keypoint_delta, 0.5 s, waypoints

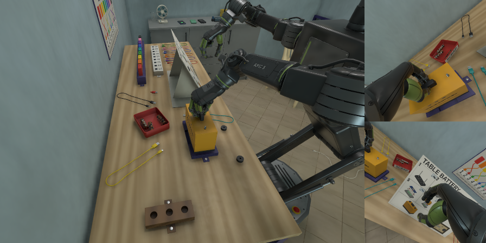R 139 340 865, 1 100 -2, -99 0 -17, 36, tips 15 21 124, 23 72 125, 7 72 125, -10 40 66, -21 40 59. L 66 425 524, -2 100 1, 99 2 17, 8, tips 14 -34 124, 23 -57 125, 5 -57 125, -10 -43 56, -20 -38 54. Base. Camera 566, 0 67 74, 100 0 0

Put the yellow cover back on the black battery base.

R506519466504501505496501495t500500500m500500500r500500500l500500500 L500500500492500498508500501t500501500i500499500m500499500r500500500l501500500 B500500500
